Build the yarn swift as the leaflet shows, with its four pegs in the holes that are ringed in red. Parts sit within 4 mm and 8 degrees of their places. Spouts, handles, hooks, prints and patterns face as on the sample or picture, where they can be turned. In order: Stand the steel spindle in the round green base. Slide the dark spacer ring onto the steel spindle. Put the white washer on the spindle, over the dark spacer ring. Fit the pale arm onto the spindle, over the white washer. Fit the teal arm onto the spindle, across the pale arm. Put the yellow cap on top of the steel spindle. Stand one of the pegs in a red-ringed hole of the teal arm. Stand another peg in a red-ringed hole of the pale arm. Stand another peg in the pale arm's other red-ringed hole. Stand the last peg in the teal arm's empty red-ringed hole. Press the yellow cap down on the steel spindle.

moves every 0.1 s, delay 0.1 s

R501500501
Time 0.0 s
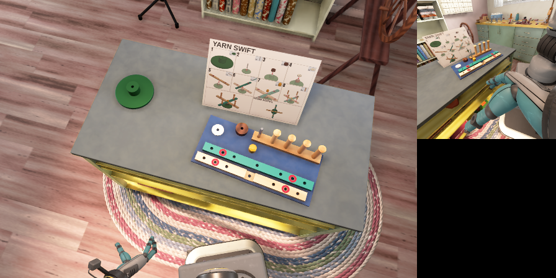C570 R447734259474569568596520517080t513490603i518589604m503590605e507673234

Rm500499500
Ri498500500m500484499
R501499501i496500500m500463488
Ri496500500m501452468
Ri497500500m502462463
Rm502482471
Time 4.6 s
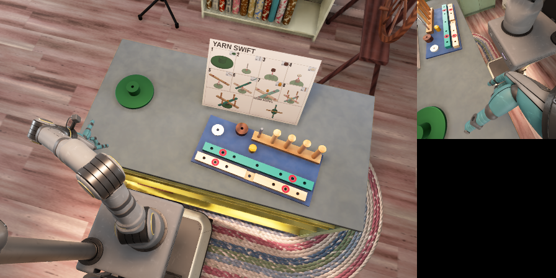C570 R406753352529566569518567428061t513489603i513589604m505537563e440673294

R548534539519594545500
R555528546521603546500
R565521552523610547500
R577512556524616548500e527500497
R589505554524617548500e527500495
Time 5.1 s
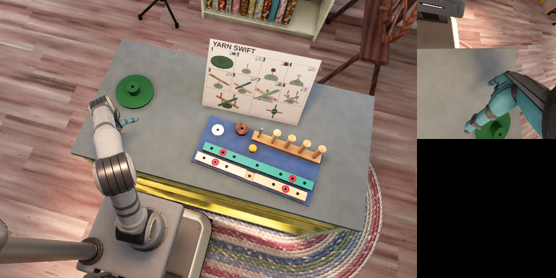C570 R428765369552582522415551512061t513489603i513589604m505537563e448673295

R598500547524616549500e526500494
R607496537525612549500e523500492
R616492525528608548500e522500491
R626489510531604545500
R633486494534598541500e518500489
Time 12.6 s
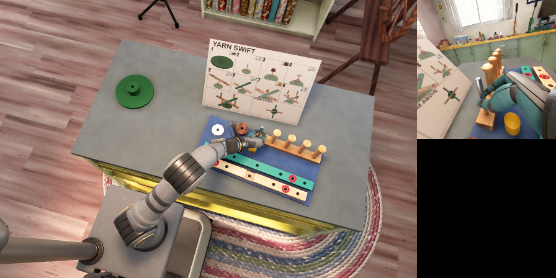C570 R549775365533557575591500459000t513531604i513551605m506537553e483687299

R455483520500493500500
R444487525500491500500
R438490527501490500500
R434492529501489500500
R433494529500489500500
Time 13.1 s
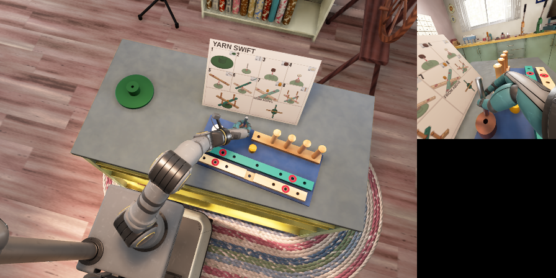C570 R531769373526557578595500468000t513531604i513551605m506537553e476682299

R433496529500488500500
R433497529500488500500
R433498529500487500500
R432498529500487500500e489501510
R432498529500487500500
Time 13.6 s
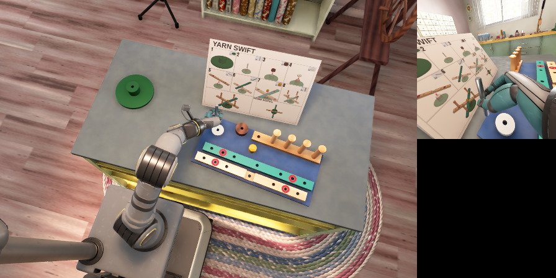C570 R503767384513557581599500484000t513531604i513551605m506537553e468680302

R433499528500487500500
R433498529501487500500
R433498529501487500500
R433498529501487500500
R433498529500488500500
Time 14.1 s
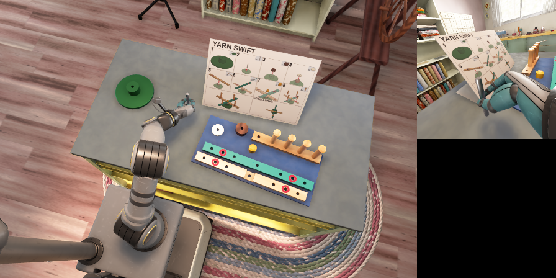C570 R475767395499557582600500502000t513531604i513551605m506537553e463682308

R433498528500488500500
R433497529500488500500
R433497529500488500500
R433498528500488501500e486517521
R433499528500488501500
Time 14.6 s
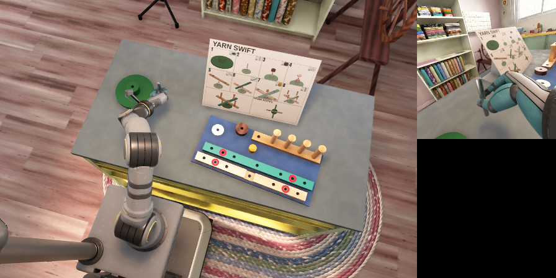C570 R444766407484557581598499520000t513531604i513551605m506537553e455687317

R438501526501489501500
R444504524501490500500
R456507518501492500500
R468509513
R482508507500497500500
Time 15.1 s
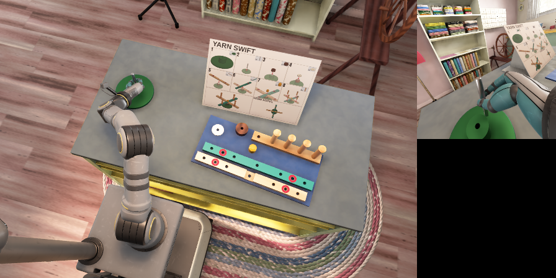C570 R421767416473556578594499533000t513531604i513551605m506537553e450694323

R492507503
R498504501
hold
Rt502507498i501491497m500501500
hold
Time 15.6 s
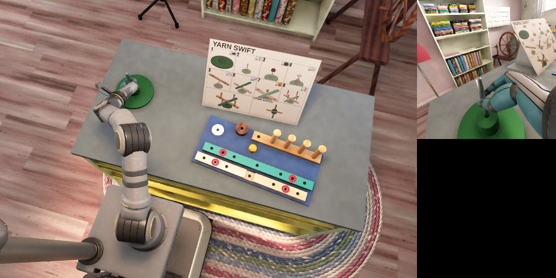C570 R416770418471556577594499535000t513531604i513551605m506537553e448697326

hold
hold
hold
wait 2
R502498500
hold
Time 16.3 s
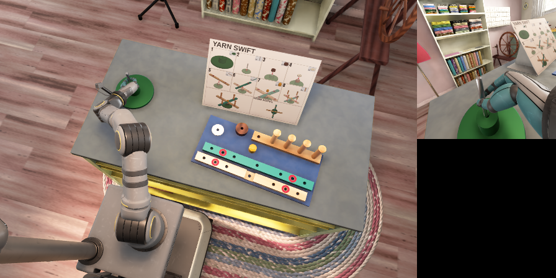C570 R416770418471556577594499535001t514531604i513550605m506538553e448697326

hold
hold
hold
R501499501497500500500
R500499502495500500500
R500498502495500500500
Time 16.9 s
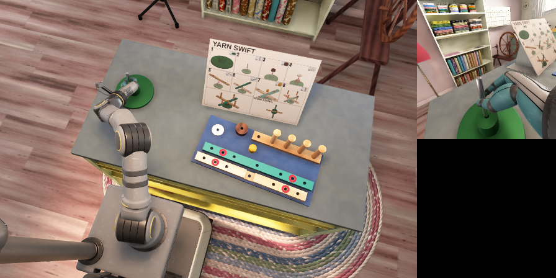C570 R416770418471558576594500535001t514531604i513550605m506538553e448697326

hold
hold
hold
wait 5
R501500500501500499500
R501501500502500498500
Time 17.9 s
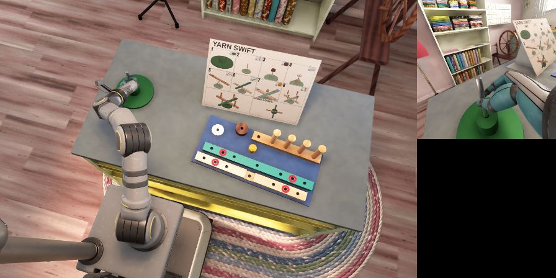C570 R416770418471560575594501535001t514531604i513550605m506538553e448697326

R501503500502500497500t500508498
R501505500502499497500
R500506500502500498500
R501506500
R501505499
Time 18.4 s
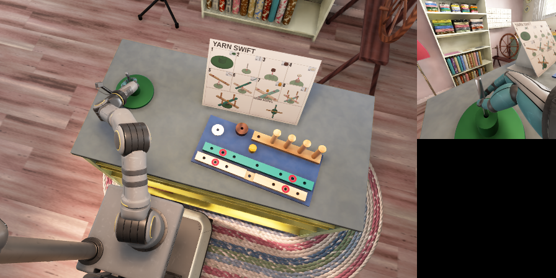C570 R416771418473559576593497536001t513531605i513550605m506538553e447698326

R502504499500500500500
R501503499
hold
hold
hold
hold
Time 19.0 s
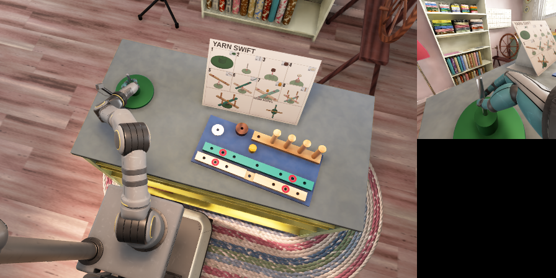C570 R416773418473559576593496536001t514531605i513550605m506538553e447699327

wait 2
R501498500
R501496500
R501493500
R501491500
R501491500
R501492500
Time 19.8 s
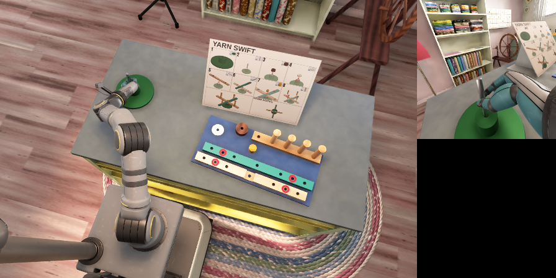C570 R416771418473559576593496536001t513531605i513550605m506538553e447698326

hold
hold
hold
hold
hold
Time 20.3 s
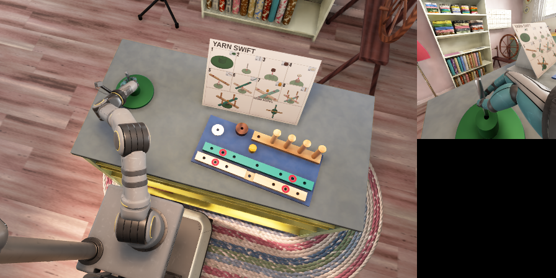C570 R416770418473559576593496536001t513531605i513550605m506538553e447697326

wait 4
R501500500500500501500
R501501500500500503500
R501503500500500504500
R501504500
R500505500500500502500
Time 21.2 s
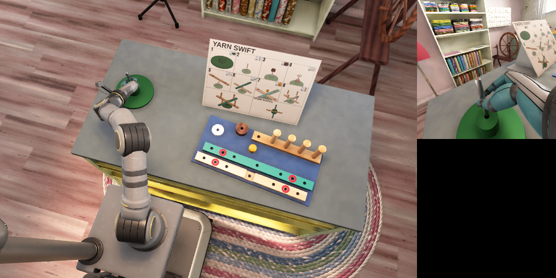C570 R416770419472558576593499536001t513531605i513550605m506538553e447698326

R500506500
R500505500
R501504499
hold
hold
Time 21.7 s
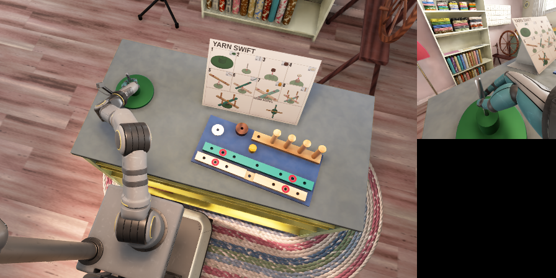C570 R416772419471558576593500536001t513531605i513550605m506538553e447699327

R501501500
hold
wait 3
R501501500t501512496i502488496
R501502500t501513495i502487495
R501503500t501514495i502486495
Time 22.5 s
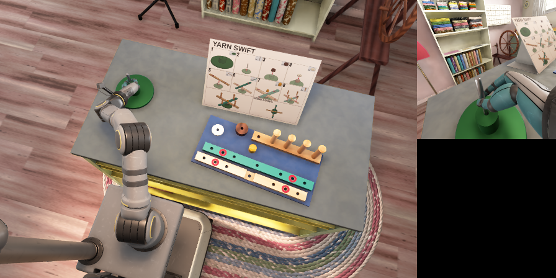C570 R416773418471558576593500536000t513531605i513549605m506538553e447699327

R501504500
hold
Rt501510497i502490497
Rt500503499i500496499
Rt500499500i500501500
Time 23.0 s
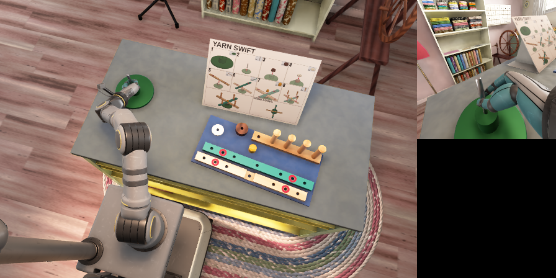C570 R416774418471558576593500536000t514531605i513550605m506538553e447700327

Rt500499500i500501500
Rt500498500i500502500
Rt500498500i500502500
Rt500493500i500506500m500500501
Rt499493500m500501503
Ri499503500m500500504
Rm500500505
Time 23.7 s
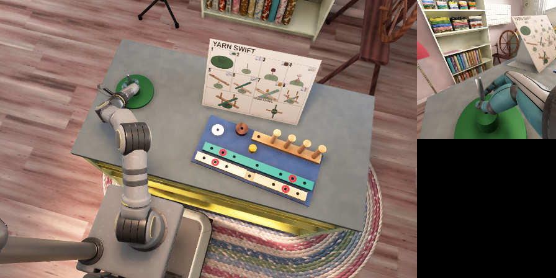C570 R416774419471558576593500536011t513523605i513556605m506538555e447700327

hold
hold
Rm500500502
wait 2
R501495499501500501500m499500501
R501490498503500502500
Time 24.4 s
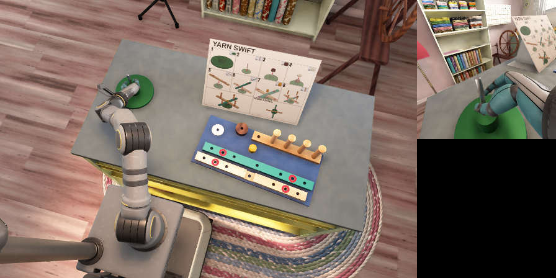C570 R416774419471558576593500536013t513522605i512556605m506538560e447700327

R502479496506500503500m500500501
R502469495510500504500
R502460499513500505500
R500457504516500505500m500499501e505488490
R497461515519500506500
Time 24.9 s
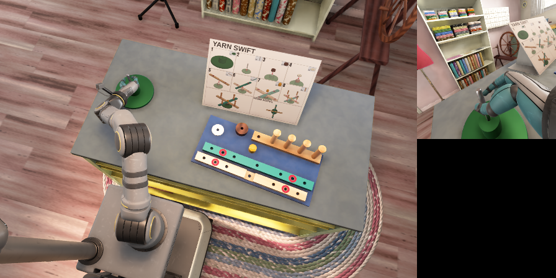C570 R417764418468547582593501536013t513522605i512556605m506538561e449694323

R494467525521500507500
R491478534523500508500m500500501
R488487538523500508500
R487497537522500508500
R488504532520500507500
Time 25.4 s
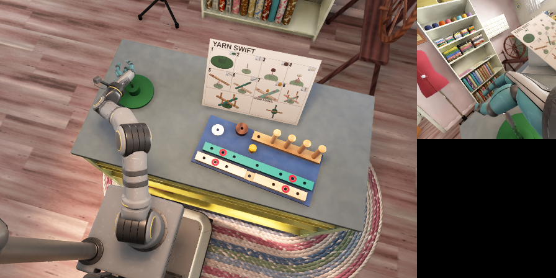C570 R413752429465518592593500535012t513522605i512556605m506537562e446703329

R492509524515500505500
R495512515510500503500
R498512508
R500512503
R501511501
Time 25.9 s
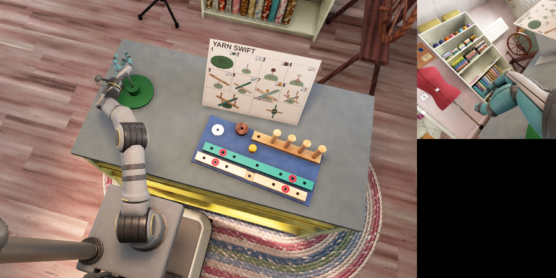C570 R410755437465501594594500535012t513522605i512556605m506537562e442713333

R501510500
R501509500
R501511500
R501512500
R501513500
